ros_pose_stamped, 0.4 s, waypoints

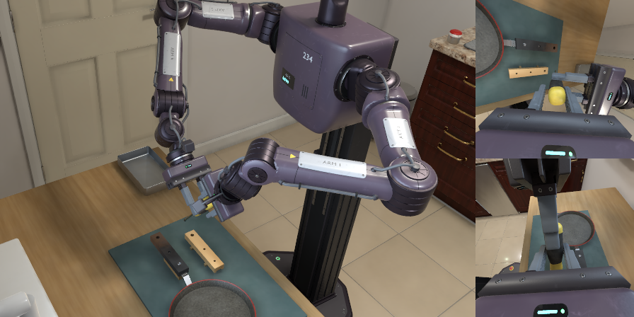R 478 119 197, -8 77 -64, 100 9 -1, 33. L 475 140 220, 6 -59 -80, 8 -80 60, 36. Base. Camera 925 927 1042, -45 -67 -60, -86 51 7
right_pose: {position: {x: 0.4778, y: 0.1191, z: 0.1974}, orientation: {x: -0.611, y: -0.669, z: -0.284, w: 0.316}}
right_gripper: {position: 0.0326}
left_pose: {position: {x: 0.4748, y: 0.1399, z: 0.2198}, orientation: {x: 0.948, y: 0.049, z: 0.015, w: 0.314}}
left_gripper: {position: 0.0365}
base: {forward: 0.0000, left: 0.0000, turn_left: 0.000}

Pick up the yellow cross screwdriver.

right_pose: {position: {x: 0.4779, y: 0.1189, z: 0.1976}, orientation: {x: -0.611, y: -0.669, z: -0.284, w: 0.316}}
right_gripper: {position: 0.0002}
left_pose: {position: {x: 0.4752, y: 0.1405, z: 0.2193}, orientation: {x: 0.949, y: 0.047, z: 0.016, w: 0.312}}
left_gripper: {position: 0.0005}
base: {forward: -0.0001, left: 0.0000, turn_left: 0.000}
